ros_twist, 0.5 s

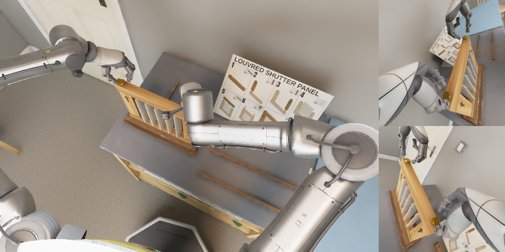R 583 -7 338, 0 -1 -100, 92 39 0, 32, tips 15 27 134, 26 75 135, 7 75 135, -11 43 71. L 639 262 336, -1 1 -100, -55 84 2, 33, tips 15 -26 134, 26 -75 135, 7 -75 135, -11 -43 71. Base. Camera 184 -133 1100, 40 12 -91, 26 -97 -2

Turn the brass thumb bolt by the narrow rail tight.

right_twist: {linear: {x: -0.009, y: 0.008, z: -0.001}, angular: {x: -0.02, y: 0.00, z: 1.51}}
right_gripper: {position: 0.032}
right_thumb: {thumb_x: 0.000, thumb_y: 0.000, thumb_z: 0.000}
right_index: {index_x: 0.000, index_y: 0.000, index_z: 0.000}
right_middle: {middle_x: 0.000, middle_y: 0.000, middle_z: 0.000}
right_ring: {ring_x: 0.000, ring_y: 0.000, ring_z: 0.000}
left_twist: {linear: {x: 0.010, y: 0.008, z: 0.004}, angular: {x: -0.01, y: -0.01, z: 1.50}}
left_gripper: {position: 0.033}
left_thumb: {thumb_x: 0.000, thumb_y: 0.000, thumb_z: 0.000}
left_index: {index_x: 0.000, index_y: 0.000, index_z: 0.000}
left_middle: {middle_x: 0.000, middle_y: 0.000, middle_z: 0.000}
left_ring: {ring_x: 0.000, ring_y: 0.000, ring_z: 0.000}
cmd_vel: {linear: {x: 0.000, y: 0.000}, angular: {z: 0.000}}
